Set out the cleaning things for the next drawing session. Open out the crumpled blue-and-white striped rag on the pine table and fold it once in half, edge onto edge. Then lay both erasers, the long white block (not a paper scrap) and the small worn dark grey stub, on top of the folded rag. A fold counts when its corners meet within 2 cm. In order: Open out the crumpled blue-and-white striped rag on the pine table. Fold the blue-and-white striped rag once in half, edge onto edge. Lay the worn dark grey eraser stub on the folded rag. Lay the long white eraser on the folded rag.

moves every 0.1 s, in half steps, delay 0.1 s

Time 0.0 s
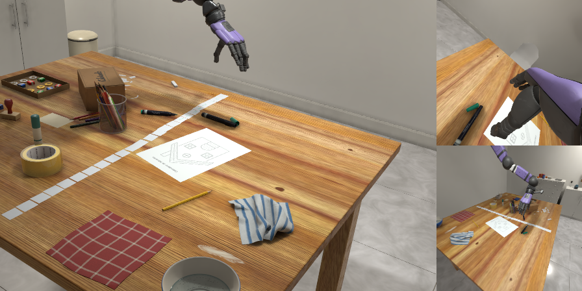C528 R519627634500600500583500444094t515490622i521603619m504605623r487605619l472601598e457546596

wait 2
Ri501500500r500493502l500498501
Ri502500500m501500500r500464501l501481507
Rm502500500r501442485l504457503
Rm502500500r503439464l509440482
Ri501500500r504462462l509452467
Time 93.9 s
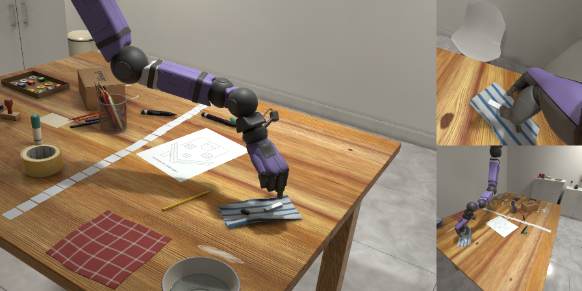C528 R545667509511599506553500415011t515527622i515568623m506536586r491531578l482532569e449607557

R462464480494474501500l500500501
R453466475492468499500
R447466471492466499500
R445464472492464501500
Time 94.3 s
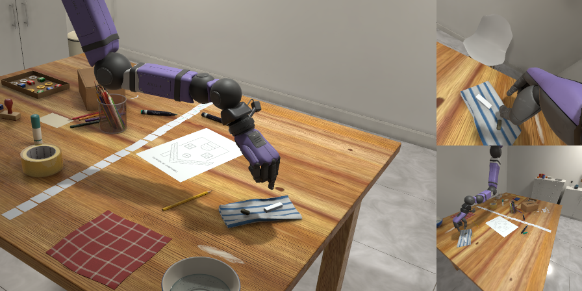C528 R537658504510599503570495428011t515527622i515568623m506536587r491531579l482532570e438612556

R445462470492464501500
R445464470492464499500
R447468473494466499500
R451470475494470499500
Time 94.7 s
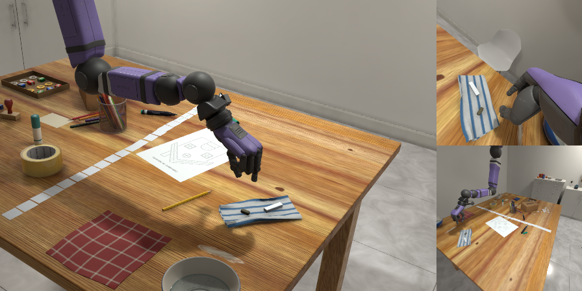C528 R524650497509600499586491450011t515527622i515568623m506536587r491531579l482532570e426615554

R460474478494474501500
R468482483496478500500
R481488490500486500500
hold
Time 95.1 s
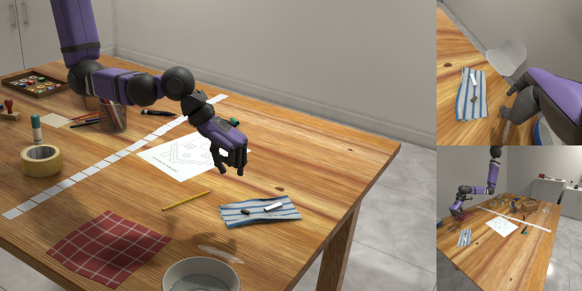C528 R515645493510599496594489467011t515527622i515568623m506536587r491531579l482532570e423614548

hold
hold
hold
hold
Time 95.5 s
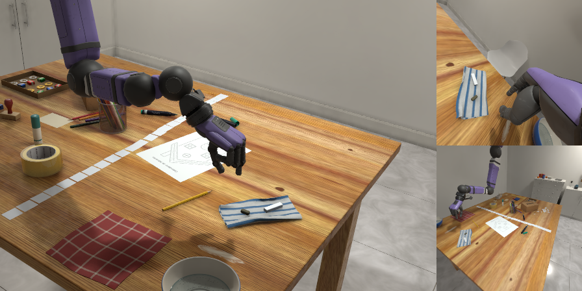C528 R515645493510599497594490468011t515527622i515568623m506536587r491531579l482532570e423614547

hold
hold
hold
hold
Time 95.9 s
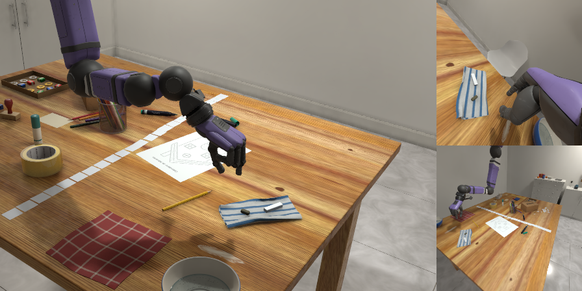C528 R516645493510599497594490468011t515527622i515568623m506536587r491531579l482532570e423614547

hold
hold
hold
hold
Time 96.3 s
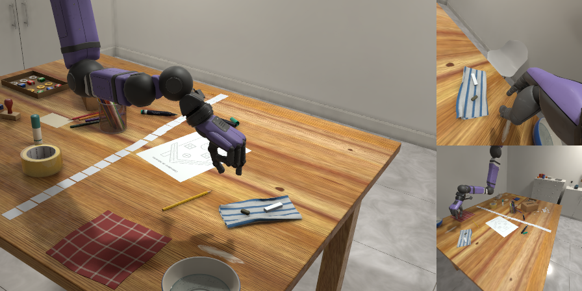C528 R516645493510599497594490468011t515527622i515568623m506536587r491531579l482532570e423614547

done
